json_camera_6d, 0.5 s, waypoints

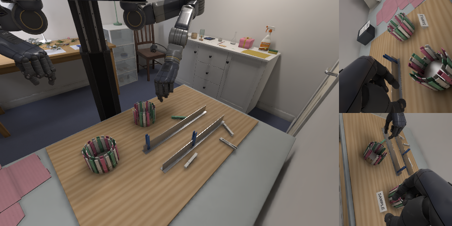R -377 -96 461, -4 79 62, 100 -1 7, 14, tips 15 26 124, 15 68 125, 7 44 74, -10 41 66, -21 39 59. L -24 -66 638, 3 84 54, 46 -49 74, 11, tips 15 -29 124, 15 -65 126, 6 -44 75, -10 -40 66, -22 -39 59. Base. Camera 473, 4 -79 -61
{"right": {"position": [-0.377, -0.096, 0.461], "rotation": [-0.065, -0.617, 0.784, 0.997, -0.010, 0.074], "gripper": 0.014, "thumb": [0.015, 0.026, 0.124], "index": [0.015, 0.068, 0.125], "middle": [0.007, 0.044, 0.074], "ring": [-0.010, 0.041, 0.066], "little": [-0.021, 0.039, 0.059]}, "left": {"position": [-0.024, -0.066, 0.638], "rotation": [-0.887, -0.224, 0.405, 0.461, -0.492, 0.739], "gripper": 0.011, "thumb": [0.015, -0.029, 0.124], "index": [0.015, -0.065, 0.126], "middle": [0.006, -0.044, 0.075], "ring": [-0.010, -0.040, 0.066], "little": [-0.022, -0.039, 0.059]}, "base": [0.000, 0.000, 0.000]}

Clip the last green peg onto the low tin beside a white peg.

{"right": {"position": [-0.377, -0.096, 0.461], "rotation": [-0.065, -0.617, 0.784, 0.997, -0.010, 0.074], "gripper": 0.015, "thumb": [0.015, 0.027, 0.124], "index": [0.014, 0.068, 0.125], "middle": [0.006, 0.044, 0.074], "ring": [-0.010, 0.041, 0.065], "little": [-0.021, 0.039, 0.059]}, "left": {"position": [0.025, -0.052, 0.658], "rotation": [-0.985, 0.007, 0.173, 0.139, -0.562, 0.815], "gripper": 0.010, "thumb": [0.015, -0.030, 0.124], "index": [0.015, -0.065, 0.126], "middle": [0.006, -0.044, 0.074], "ring": [-0.010, -0.041, 0.066], "little": [-0.021, -0.039, 0.059]}, "base": [0.000, 0.000, 0.000]}
